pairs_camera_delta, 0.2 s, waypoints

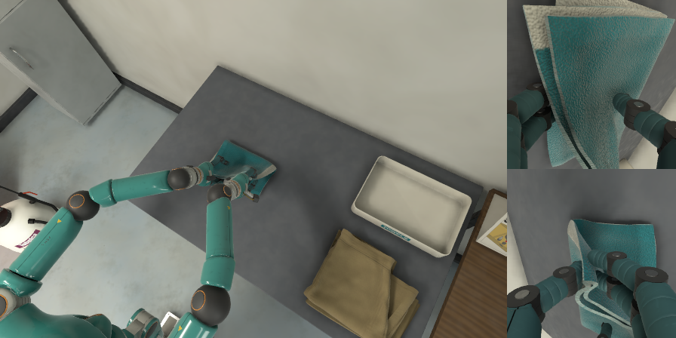R -2 36 1150, 42 -18 89, -37 86 35, 0, tips 0 -11 146, 12 4 147, -12 4 148. L -112 6 1242, 55 -11 83, 24 -93 -29, 40, tips 0 29 146, 12 -28 146, -12 -28 147. Base. Camera 1170, -10 -39 -92

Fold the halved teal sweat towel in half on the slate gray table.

R: position x=-1 y=+1 z=+2 rotation rx=-0.6 ry=-0.1 rz=+0.2 thumb thumb_x=+0 thumb_y=+33 thumb_z=-21 index index_x=+0 index_y=-24 index_z=-14 middle middle_x=+0 middle_y=-27 middle_z=-16 | L: position x=-4 y=-6 z=+2 rotation rx=+1.2 ry=-1.8 rz=+0.6 grip=+1 thumb thumb_x=+0 thumb_y=+0 thumb_z=+0 index index_x=+0 index_y=+0 index_z=+0 middle middle_x=+0 middle_y=+0 middle_z=+0 | base forward=+0 left=-1 turn_left=+0.0
